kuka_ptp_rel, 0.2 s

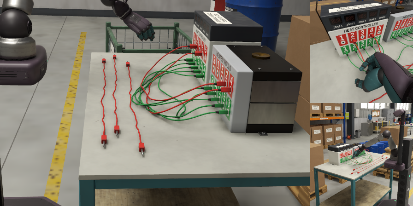R joints -82 42 -60 106 32 13 67, 554 284 151, 33 49 -81, 75 -66 -9, 14, tips 14 26 124, 15 67 125, 6 43 74, -10 40 66, -22 39 60. Torso joints 679. Base. Camera 357 -1601 574, 12 93 -36, 99 -11 5

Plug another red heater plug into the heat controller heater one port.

PTP_REL {A1 5.80, A2 -5.58, A3 10.39, A4 3.84, A5 -3.09, A6 -7.51, A7 -6.99}
GRIP(13.8)
